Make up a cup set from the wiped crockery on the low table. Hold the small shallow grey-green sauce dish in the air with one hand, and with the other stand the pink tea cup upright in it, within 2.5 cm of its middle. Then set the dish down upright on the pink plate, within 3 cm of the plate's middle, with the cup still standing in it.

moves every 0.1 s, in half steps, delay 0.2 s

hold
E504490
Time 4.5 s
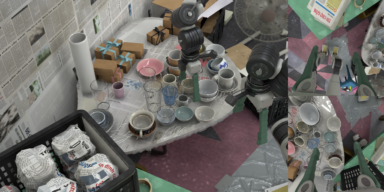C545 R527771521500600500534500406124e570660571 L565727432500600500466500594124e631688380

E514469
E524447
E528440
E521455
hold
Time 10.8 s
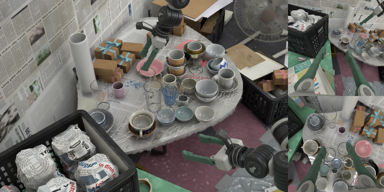C545 R480764559454589503492493599073e555633582 L522752434434547559567500575072e638689357

Re498502507 Le502514493
R498498501e501502508 Le504516494
Re501504508 Le504520492
Re502504510 L497496499e504520492
Re502504510 Le504522494
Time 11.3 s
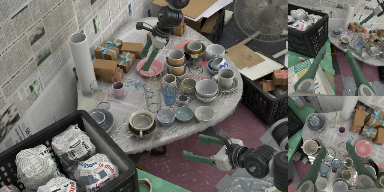C545 R480764559454589503492492599073e555633583 L523752434434547559567500575072e638691355

R499498498e502506510 Le504524492
Re502506512 Le504526492
Re502506512 Le505530492
Re502508512 Le505532492
Re505508513 Le503534490
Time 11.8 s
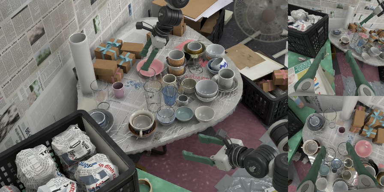C545 R480763559454589503492492599073e555635586 L522752434434547559567500575072e639697353

Re504508511 L500498500e503534490
Re502508512 Le503536490
Re505508513 Le501538491
Re505510513 Le501540491
Re504510511 Le499540492
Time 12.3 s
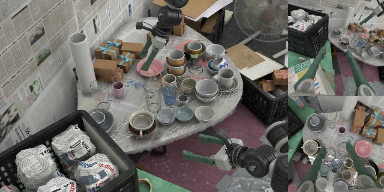C545 R480763559454589503492492599073e556637589 L523752434434547559567500575072e640706351

Re504510511 Le497540491
Re506510511 Le497540491
R500498500e506510511 Le497542492
Re505510509 Le495542493
Re505510509 Le493542492
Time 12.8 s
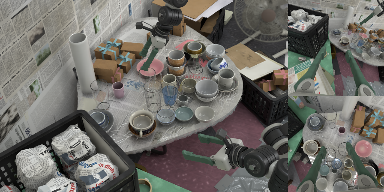C545 R480763559454589503492492599073e557639592 L522752434434547559567500575072e640717349

Re505510507 Le491542493
Re505510507 Le492544495
Re506512506 Le490544495
Re506512506 Le487544494
Re506512504 Le485544495
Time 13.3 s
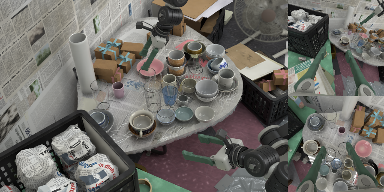C545 R480763559454589503492492599073e559642595 L522752434434547559566500575072e638728347

Re506512504 Le483544495
Re508512504 Le481544494
Re507512502 Le479546495
Re509512501 L500500500e477546496
Re509512501 Le475546496
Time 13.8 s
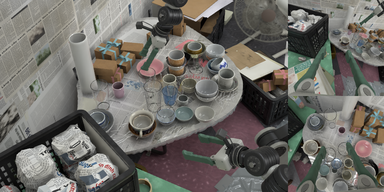C545 R480763559454589503492492599073e561645596 L523752434434547559566500575072e634740346

R500502500e508514499 Le471544496
Re508514499 Le468544494
Re510512498 Le464542494
Re509512497 Le461540493
Re509514497 L501502502e457538492
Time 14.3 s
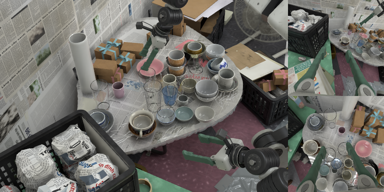C545 R480763559454589503492492599073e563649596 L523752434434547559566500575072e627752344

Re511514496 Le452536492
R500502500e511514496 Le448534491
Re509512495 Le450526491
Re507510495 Le456518490
Re505508496 Le461512491
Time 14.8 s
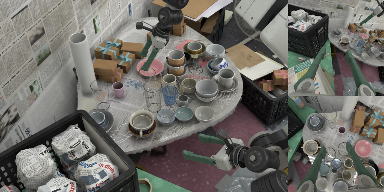C545 R480763559454589503492492599073e566652595 L523752434434547559566500575072e616763343

Re505508496 Le465510491
Re505508496 Le467508491
Re503506497 L500502500e469506492
Re503506497 Le474504492
R500502500 Le479502495
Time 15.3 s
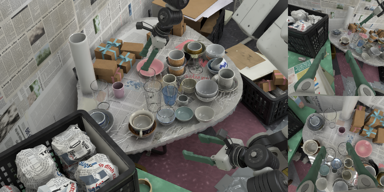C545 R481763559454589503492493599073e568654594 L523752434434547559566500575072e606766341

hold
Re499502498 Le489502498
hold
hold
hold
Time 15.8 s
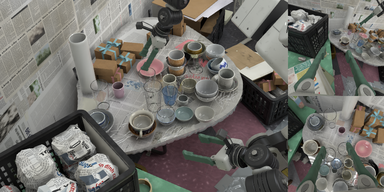C545 R480764559454589503492492599073e568655594 L523752434434547559567500575072e601767340

hold
hold
R482520509501500496500
R464540517498500490500
R447560523496500484500
R438566529498500482500
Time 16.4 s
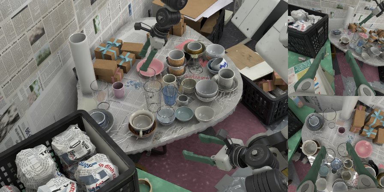C545 R478766560456590503492493599073e567656594 L523752434434547559567500575072e601767339

R432570531498500482500
R432570531498502482500
R438566529498502484500
R442562527499500485500
R447562524499500485500
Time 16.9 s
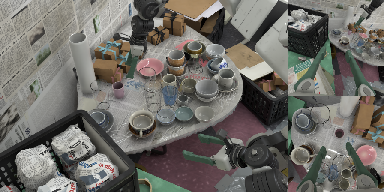C545 R461784568472596499491498600073e549678591 L523752434434547559567500575072e600767339

R452570520500500487500
R461568514501500491500e444556452
R477558508
R486534503 L500500500
R496516501
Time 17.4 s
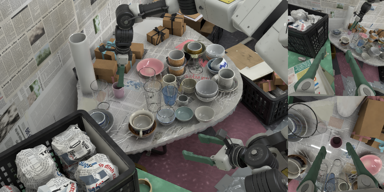C545 R449801573483599497491501600073e532701580 L523752434434547559567500575072e600767339

hold
hold
hold
hold
R498518501
R494534500
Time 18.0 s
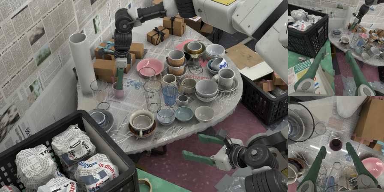C545 R448805573483598498491500600073e530703578 L523752434434547559567500575072e600767339

R493540498
R493534498
R496530499
R496528499
R496516501
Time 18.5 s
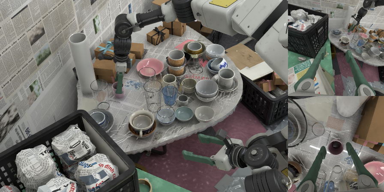C545 R447812573483598498491500600073e528707575 L523752434434547559567500575072e600767339

hold
hold
hold
R500502500500500500460
R500500500500500500460
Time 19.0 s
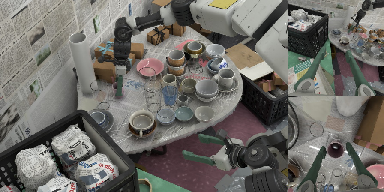C545 R447815573483598498491500600073e527709573 L522752434434547559567500575072e600767339

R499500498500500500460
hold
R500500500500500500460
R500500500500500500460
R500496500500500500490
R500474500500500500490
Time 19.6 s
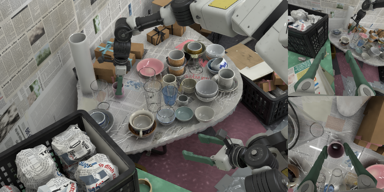C545 R447815573483598498491500600054e527709573 L523752434434547559567500575072e600767339

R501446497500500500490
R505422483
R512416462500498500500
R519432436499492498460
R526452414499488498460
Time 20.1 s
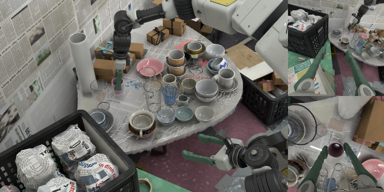C545 R447803571482598499491500600056e529705576 L523752434434547559567500575072e600767339

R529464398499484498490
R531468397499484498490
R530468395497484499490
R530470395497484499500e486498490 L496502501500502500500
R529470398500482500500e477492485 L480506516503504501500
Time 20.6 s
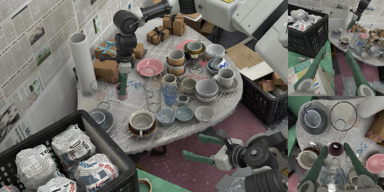C545 R454791547483598497479499598056e531700579 L523752434434547559567500575072e600767339

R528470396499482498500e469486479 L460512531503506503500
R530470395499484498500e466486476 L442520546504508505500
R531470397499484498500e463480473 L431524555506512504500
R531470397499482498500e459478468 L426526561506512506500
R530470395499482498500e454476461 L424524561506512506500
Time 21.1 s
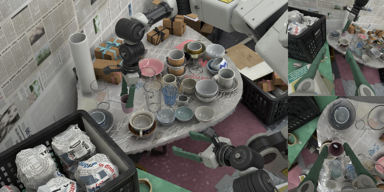C545 R462783519483598494464499593055e525698575 L513755442437544563571500571072e601769346

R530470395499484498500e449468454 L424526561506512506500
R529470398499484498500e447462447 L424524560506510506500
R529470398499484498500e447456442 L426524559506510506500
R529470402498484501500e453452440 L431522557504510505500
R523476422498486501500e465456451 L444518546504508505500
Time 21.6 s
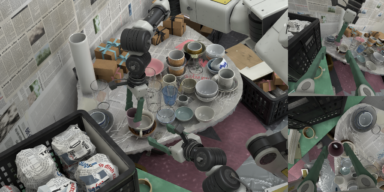C545 R471776492485599492450500587055e512690564 L493762458442538573578499562072e592767357

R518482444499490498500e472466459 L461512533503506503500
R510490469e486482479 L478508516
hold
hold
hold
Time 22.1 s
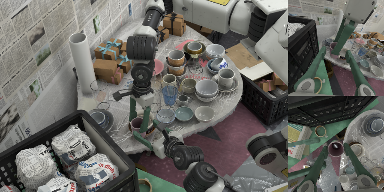C545 R475771476486599490443500582055e503681551 L482766467446534577582500558072e583762364

hold
R500500500
L495506508
L485516523
L476522534
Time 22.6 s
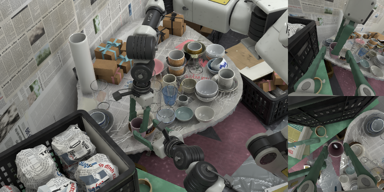C545 R475771476486599490443501582055e503681552 L482766467446534577582500558072e583762364

L473524537
L473522537
L476522532
L485516523
L493506511
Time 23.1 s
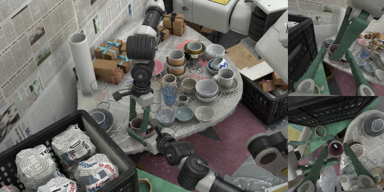C545 R475771476486599490443500582055e503681551 L476771476446534577582500557072e579758371

L499500503
hold
L499500498500500500460
L500500500500500500460
L500500500500500500460
hold
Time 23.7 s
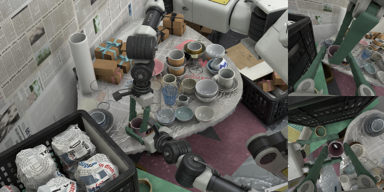C545 R475771476486599490443500582055e503681551 L474773478446534577582500558072e577757374

L502500499500500500460
L502500499500500500490
L502500499500500500490
L500500500500500500490
hold
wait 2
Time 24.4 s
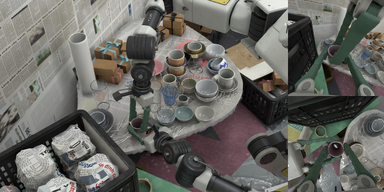C545 R475771476486599490443501582055e503681551 L474773478446534577582500558053e577757374

hold
R500500500501500502517
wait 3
R500500500
hold
R500486500e501484502
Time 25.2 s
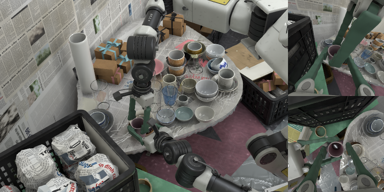C545 R475771476486598490443500582072e503681551 L474773478446534577582500558053e577757374

R500462500e503456503
R500436500e504438501
R503422501e510434505
R512424510502502499496e513442508
R527430522504506499500e517450513
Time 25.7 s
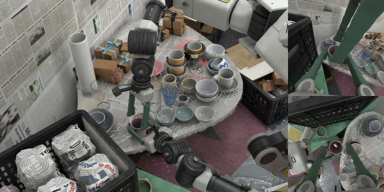C545 R475763476485598490443500582072e503673552 L474773478446534577582500558053e577757374

R543468536510512498489e512468509
R552526543516518496500e500484494
R558570549518522498492e491496482 L500500500
R559582551518524498500e485514482
R561580550518524498492e480514475
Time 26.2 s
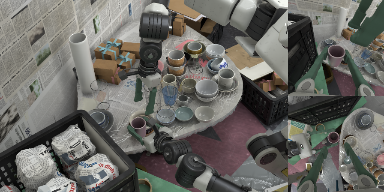C545 R483753483485599497450495586061e506662553 L474773478446534577582500558053e577757374

R560580548518524498500e474514465
R558580549518524498493e475522460
R559580551516524498500e475536460 Le499498496
R561580550516522498492e475542454
R560580548518522498500e473548455
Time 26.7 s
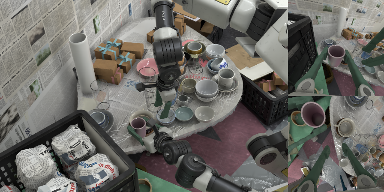C545 R499775496489598517470481593040e501666546 L474773478446534577582500558053e577757374

R560578548519524500492e472546446 L500498500
R561578550517524500500e477550442
R558578549516522498494e484560450
R553580547515520499500e492574467
R539574543510516498500e502568487
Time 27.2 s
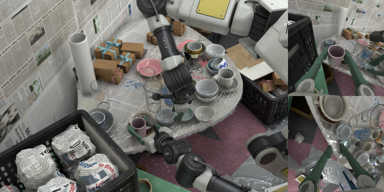C545 R515796510495594534490465593025e494679532 L474773478446534577582500558053e577757374

R520560533506508498500
R505540519
R501518508
hold
hold
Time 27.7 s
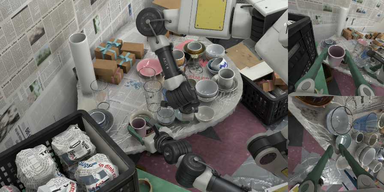C545 R524814519500590543500457590019e494694529 L474773478446534577582500558053e577757374

hold
hold
R499516509
R498534518
R499540522e513532523
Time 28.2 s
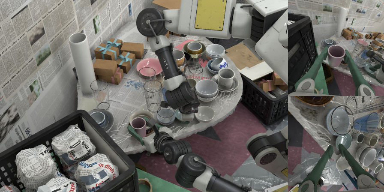C545 R523814520500591542500458591019e494694529 L474773478446534577582500558053e577757374

R499534515e517536528
R502518510
R501506502
hold
hold
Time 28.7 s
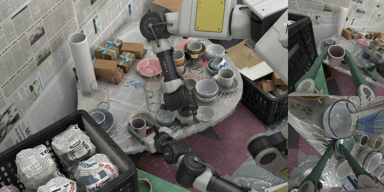C545 R523822524500591543500457591019e497701534 L474773478446534577582500558053e577757374

R500500500500500500480
hold
hold
hold
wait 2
R501496502 L502498499
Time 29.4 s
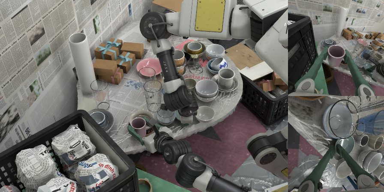C545 R523822524500591542500458591004e497701534 L474773478446534577582500558053e577757374

R504476505 L518494498500492500500
R508452510 L537488495500482500500
R508430510 L557480492501474502500
R506420506 L568476493501470502500
R501412502e498436511 L571478489501468502500
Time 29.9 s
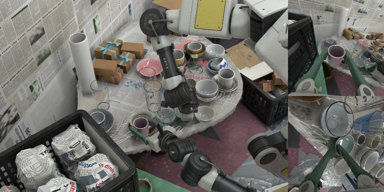C545 R524817525500591542500458591003e497698537 L478772478441535573578500562053e582761374

R497406497 L569478492500468500500
R491412488502506499500 L563480492500472500500e544518503
R485424482502514499500 L557482492500474500500e518508498
R480438475502522499500e498442490 L550486492500476500500e517506513
R475454466502528499500e494442477 L543488495500480500500e514502521
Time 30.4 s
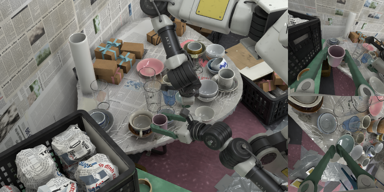C545 R524794524500591541501459591003e498681542 L495766475424534555559500581053e601771376

R471470462504534499500e493452469 L533490497500484500500e507500521
R469484460501536497500e492472473 L516494496
R471494460499536498500e496484482
R470498460500536500500
R471500462502536499500
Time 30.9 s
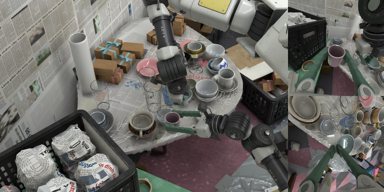C545 R517783516513590541525457587003e497668537 L505763474416534543546500589053e604772379

R471502462502536499500
R469502462500536500500
R471502462500536500500
R471502462500536500500
R471502460502538499500 L500500500
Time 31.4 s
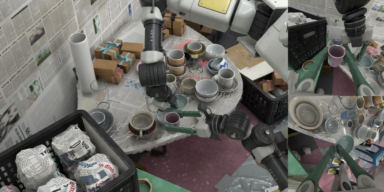C545 R509783505527590536552456573003e495669533 L505763474416534543545500589053e604771379

R471500460502538499500
R471500462500536500500
R471500462500536500500e492506484
R469502462500536500500e491506482
R469500460500536500500
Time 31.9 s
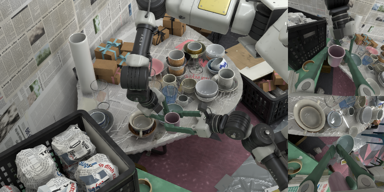C545 R502783494538589525573455551003e494672529 L505763474416534543546500589053e604771379

R471500460499536498500
R471502462501536497500
R469502460502536499500
R472504463500532500500
R475514466500522500500
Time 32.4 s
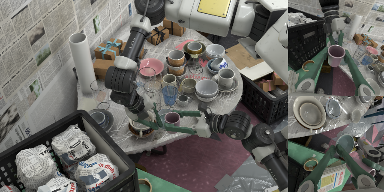C545 R494784484546588512585453524003e492674525 L505763474416534543545500589053e604771379

R480522475500512500500
R488514485
hold
hold
hold
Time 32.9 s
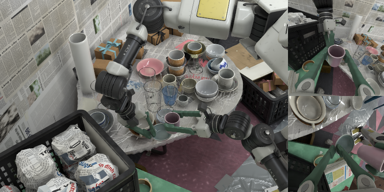C545 R488787477547588504588452508003e491679520 L505763474416534543546500589053e604771379

R500500500501502497500e499494492 L482510509
R503498501502504493500e498492484 L463522520e470488505
R501498502 L458530524e454482497
L464532519e454482489
L479536512e465486485
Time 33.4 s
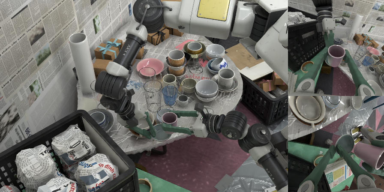C545 R488787477549587503587451507003e491678519 L501766476416534542545500589053e601770380

L489538506e483494489
L496536501e498500494
L498526501
L500514500
L500506500500500500514
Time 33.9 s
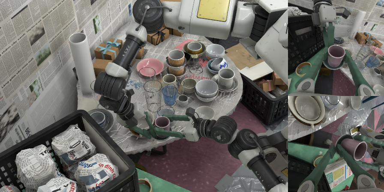C545 R488787477550587503587450506003e491678518 L496775479416534543545500589053e594768378

hold
hold
hold
hold
hold
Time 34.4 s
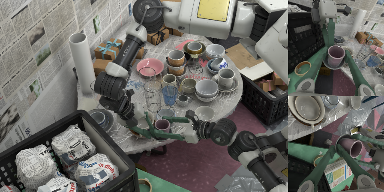C545 R488787477549587503587450506004e491678518 L496777479416534543546500589063e595768378

L503498497
L517492489
L534486481
L545482477
L549480476
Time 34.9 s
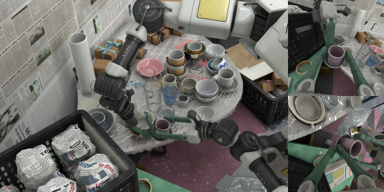C545 R488787477549587503587450506004e491678518 L498776477416534543546500589067e596768377

L543482478e516508479
L534486483e510504486
L520494491
hold
L500500500
